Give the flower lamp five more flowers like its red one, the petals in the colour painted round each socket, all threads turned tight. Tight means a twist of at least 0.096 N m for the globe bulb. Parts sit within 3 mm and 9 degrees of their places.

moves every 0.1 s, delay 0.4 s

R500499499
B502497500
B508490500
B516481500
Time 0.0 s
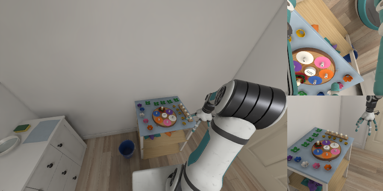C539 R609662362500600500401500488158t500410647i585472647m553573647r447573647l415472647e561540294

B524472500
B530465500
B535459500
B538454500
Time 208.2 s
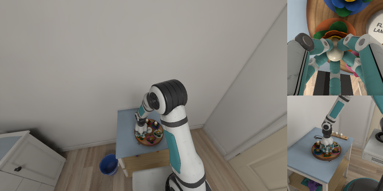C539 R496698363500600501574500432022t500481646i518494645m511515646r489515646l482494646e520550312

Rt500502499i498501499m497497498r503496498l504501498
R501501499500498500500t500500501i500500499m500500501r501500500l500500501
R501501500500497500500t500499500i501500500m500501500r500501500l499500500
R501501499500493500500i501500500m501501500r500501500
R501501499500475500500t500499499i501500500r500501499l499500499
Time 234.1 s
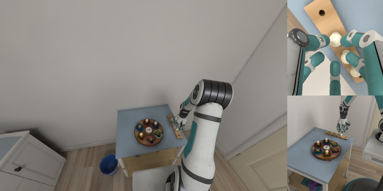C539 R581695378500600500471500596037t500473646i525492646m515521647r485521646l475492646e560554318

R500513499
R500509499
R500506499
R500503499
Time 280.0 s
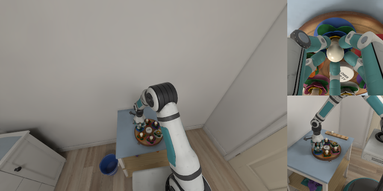C539 R492699385501600500596499529032t500476646i523492646m514519647r486519646l476492647e518559323

R502499500500449501500
R502499499500449501500
R501499499500449500500
R501500499500449500500
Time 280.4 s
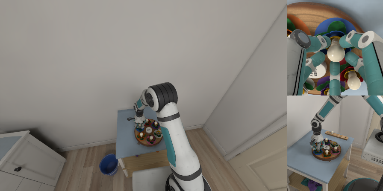C539 R492699385501600500547500588034t500475646i523492646m515520647r485520647l476492647e518560323

R501500499500449500500
R501499499500449500500
R501499500500449500500
R501499500500449500500
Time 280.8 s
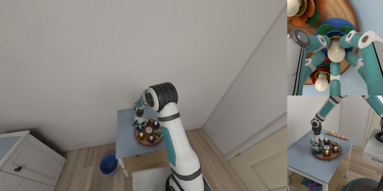C539 R492699385500600500471500596034t500475646i523492646m515520647r485520647l476492647e518559323

R501499499500449500500
R501499499500449500500
R501499500500449500500
R501499500500449500500
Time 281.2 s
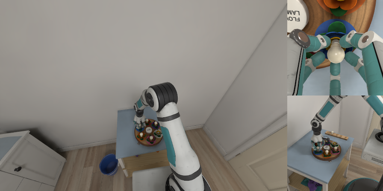C539 R492699385500600500412500547034t500475646i523492646m515520647r485520647l476492647e518560323

R501499499500453500500
R501499499500471500500
R501499499500490500500
hold
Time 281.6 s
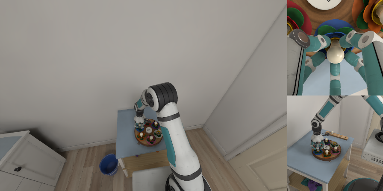C539 R492699385500600500404500471034t500475646i523492646m515520647r485520647l476492647e518560323

hold
Rt500502500i497501500m498497500r502497500l503501500
Rt500506500i496501500m497496500r503496500l505502500
Rt500509500i496501500m497496500r503496500
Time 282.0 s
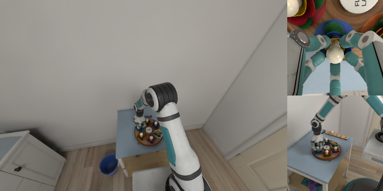C539 R493699385501600500421500439034t500475646i523492646m515520647r485520647l476492647e518560323

Rt500504500i496502500m497496500r501498500l505502500
Rt500502501i496502501m500499500r500500499l501500500
Rt500501500i499500500m499498499r501498499l502501499
Rt500504498i496501497m496494497r504494497l507502497
Rt500508496i492502494m493491494r507490495l511504494
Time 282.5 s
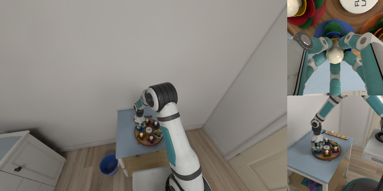C539 R493699385501600500420500439026t500481647i520493646m512517647r487518647l480493647e518560323

Rt500509495i489503494m491489493r508488494l513504493
Rt500507496i492503496m493491494r507491495l511503494
R501498499500512500500t500505497i494502497m494493496r505493496l508503496
R501498499500533500500
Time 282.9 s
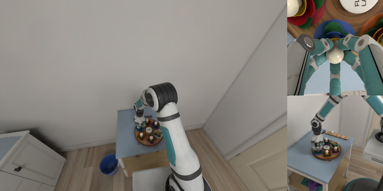C539 R493699385501600500420500439023t500482647i518494646m512516647r488517647l481494647e518560323

R501498499500547500500
R501498499500551500500t500506497r505492496l509503496
R501498499500551500500t500507497i493503496m493492495r506491495l510503495
R501498499501551500500t500508496i491503495m492491493r506490494l512503494
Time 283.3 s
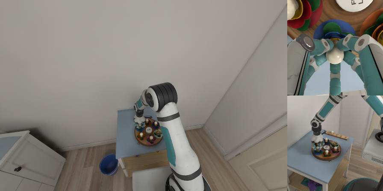C539 R493700385501600500408500460023t500482646i517494646m512515647r488517646l481494646e518560323

R502498500501552500500m491490493r507489494
R502498500500552500500
R502498500500552500500r506489494
R502498499500552500500t500508496
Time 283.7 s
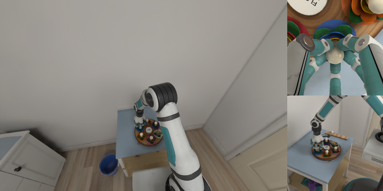C539 R492700385501600500407501536023t500482646i517494646m512515647r488517646l481494646e518560323

R502498499500551500500
R502498500500551500500
R502498499501552500500
R502498499501552500500
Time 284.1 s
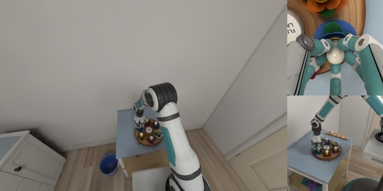C539 R492700385500600499461501592022t500482646i518494646m512515646r489517646l482494646e518560323

R502498499500552500500
R502498499500552500500
R502498499500551500500
R502498499500551500500i491505495m490492494r504490495l511503494
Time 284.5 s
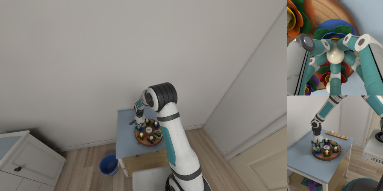C539 R492700385500600500538500593022t500482646i518494646m513515646r489517646l482494646e518560323

R502498499500552500500
R502498499500552500500
R502498499500552500500
R502498499500552499500
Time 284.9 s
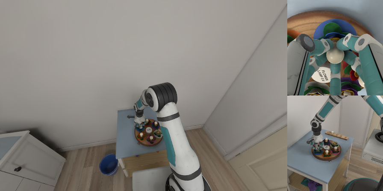C539 R492700385500600500592500538022t500482646i518494646m512515646r489516646l482494646e518560323

R502498499500551499500
R502498498500551500500
R502498498500540500500
R502498498500519500500
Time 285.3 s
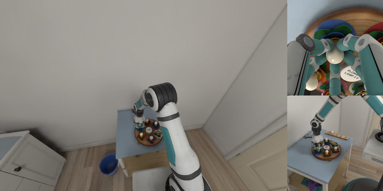C539 R492700385500600500592500460022t500482646i517494645m511515646r488516646l482493646e518560323

hold
hold
R501499499500500500500
hold
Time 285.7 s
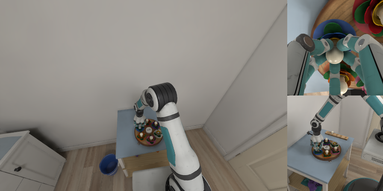C539 R492700385500600500557500418022t500482646i517494645m511515646r488516646l482493646e518560323

hold
Rt500509495i492503496m492491494r507491495l512505494
Rt500508496i493503497m493492495r506492496l510504495
R501498499500499500500t500503498i497501498m497497498r502497498l504502498
R501498498500498500500t500499500i500500499m500501500r499500500l500499500
R501498498500497500500i501500500
R501498498500495500500m500501500r500501500l499500500
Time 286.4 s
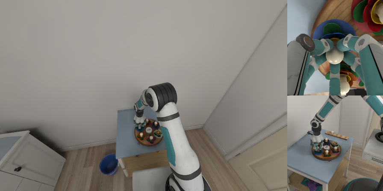C539 R492700385500600500556500417022t500482646i517494645m511515646r488516646l482493646e518560324

R501498499500480500500t500499500i501500500m500501500r500501500
R501498499500461500500t500498500i502500500m501502500r499502500l498500500
R501499499500451500500t500497499i504499499m502503499r498503499l496500499
R501499499500449500500t500497499i503499499
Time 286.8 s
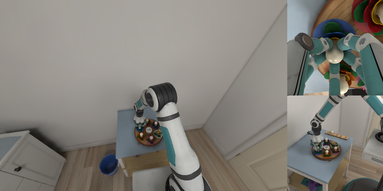C539 R492700385500600500560500420026t500480647i519494646m512517647r487517647l480492647e518560323

R501499499500449501500i501499500m502502500r499501500l498500500
R501499499500449501500i501499501
R501499499500449500500t500499501r500501501
R501499499500449500500
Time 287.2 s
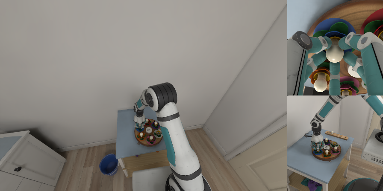C539 R492700385501600500597499476031t500477646i522493645m513519646r485519646l477492646e518560323

R501499499500449500500
R501499499500449500500i501500501
R501499500500449500500
R501499500499449500500
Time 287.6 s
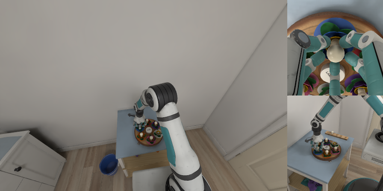C539 R492700385500600500586500552034t500475647i523492646m514520646r485520647l476492647e518560323

R501499499499449500500
R501499499500449501500
R501499499500449501500
R502499499500449500500
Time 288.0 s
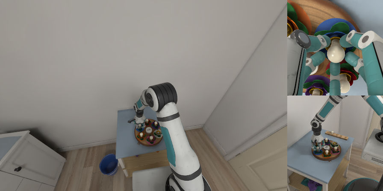C539 R492700385501600500524500597034t500475647i524492647m514520646r485520647l476492647e518560323

R501499499500449500500
R501499500500449500500
R501498500500449500500
R501499499500449500500
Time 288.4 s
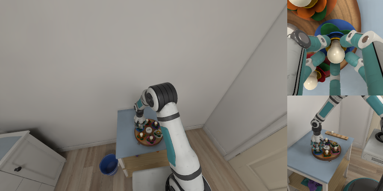C539 R492700385500600500448500586034t500475647i524492647m514520646r485520647l476492647e518560323

R501499499500449500500
R501499499500449500500
R501499500500449500500
R501499500500450500500
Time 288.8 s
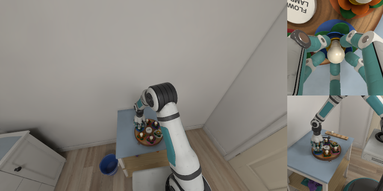C539 R492700385500600500403500524034t500475647i524492647m514520646r485520647l476492647e518560323

R501499499500466500500
R501499499500487500500
hold
hold
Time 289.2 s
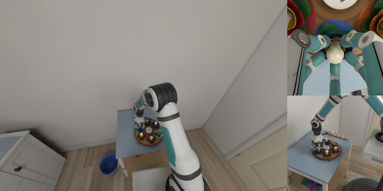C539 R493700385501600500414501449034t500475647i524492647m514520646r485520647l476492647e518560323

Rt500502500i498500500r501499500l501501500
Rt500505500i495502500m498497501r503496500l504502500
Rt500506500i494502500l505502500
Rt500506500i494502500m497496500r503495500l505502500
Rt500505500i495502500m496495500r501499500l505502500
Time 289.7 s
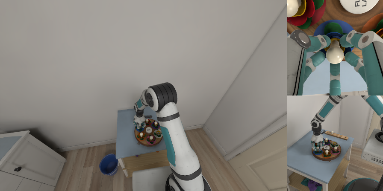C539 R493700385501600500421501439034t500475647i524492647m514520646r485520647l477492647e518560323

Rt500502499i496501498m497496498r503496498l504501498
Rt500505496i492502495m495493495r506492495l508503495
Rl509503495
R501498499500501501500t500505497r506492495
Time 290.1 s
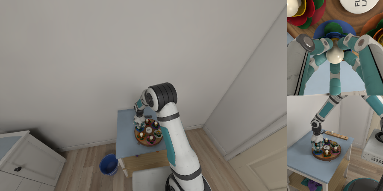C539 R492700385501600500420501439025t500481647i518494648m512517647r487518648l480494648e518560323

R501497499500518501500
R501498499500539500500r505493496l508503496
R501498499500549500500i493503496m495494496
R501497499500551500500t500506497i492503496m494493496r505491495l510503495
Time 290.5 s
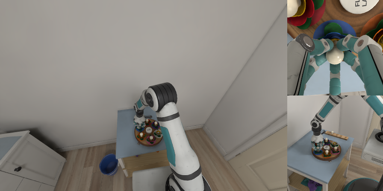C539 R493700385500600500420500440023t500482646i517494646m511516646r488516647l481494646e518560323

R501497499500552500500t500507497i491504495m493492495r506490494l511503494
R501498499500552500500r507489494
R501497499500551500500r506489494
R501497499500551500500i490504494m492492494
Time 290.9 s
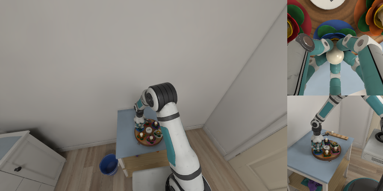C539 R492700385500600500400500504023t500482646i517494646m512515646r488517647l481494646e518560323

R501497500500552500500
R502497500500552500500
R502497500501552500500
R502497499501552499500
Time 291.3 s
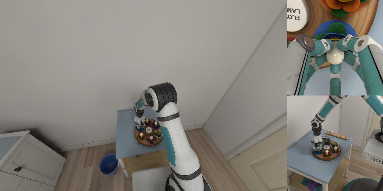C539 R492700384500600499432500574022t500482646i517495646m512516646r488517646l482494646e518560323

R502497499500551500500
R502497499500551500500
R502497499500552500500
R502497499500552500500
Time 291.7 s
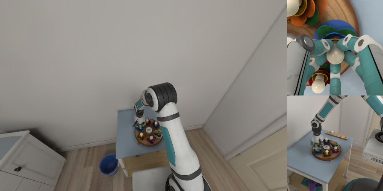C539 R492700385501600500505500600022t500482646i517495646m512516646r489516646l482494646e518560323

R502497499500552500500
R502497499500552500500
R502497499500551500500
R502497499500551499500
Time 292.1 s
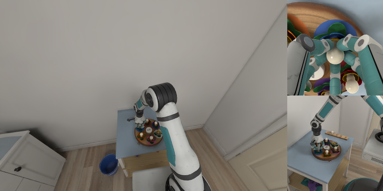C539 R492700385500600500575500566022t500482646i517494646m512515646r489516646l482494646e518560323

R502497499500552499500
R502497499501552500500
R502497498501552500500
R502497498500550500500
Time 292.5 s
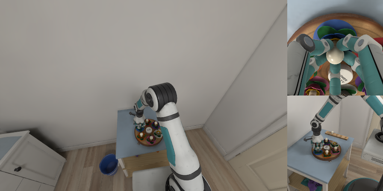C539 R492700385500600499600500494022t500482646i517494646m512515646r489516646l482494646e518560323

R502497499500534500500
hold
R501497498500502500500t500507496i491504495r505490494l511503494
hold
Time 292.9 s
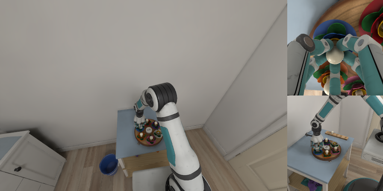C539 R492700385500600500566500425022t500482646i517494646m512515646r488516646l482494646e518560323

Ri492504496m494494496r505491495l509503495
Rt500503499i497502498m497498498r502496498l504502498
R501497499500498500500t500500501i501500500m500501500r500501500l500501500
R501497499500497500500t500499500l499500500
